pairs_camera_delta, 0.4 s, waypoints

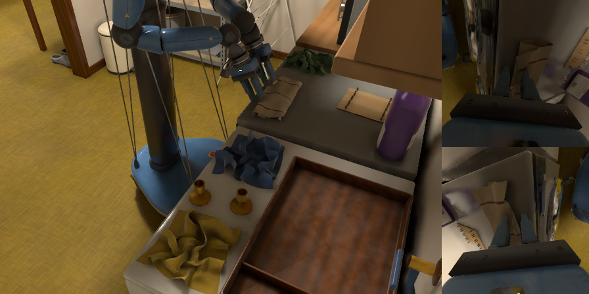R 123 -183 1282, 44 80 41, -77 10 63, 26. L 176 -253 1359, 44 80 41, 77 -10 -63, 26. Base. Camera 1610, 0 -74 -67

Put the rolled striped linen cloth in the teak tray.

R: position x=-13 y=-6 z=+4 rotation rx=-0.9 ry=+1.2 rz=-1.3 | L: position x=-13 y=-6 z=+3 rotation rx=+0.5 ry=-2.0 rz=+0.7 | base forward=+0 left=+0 turn_left=+0.0
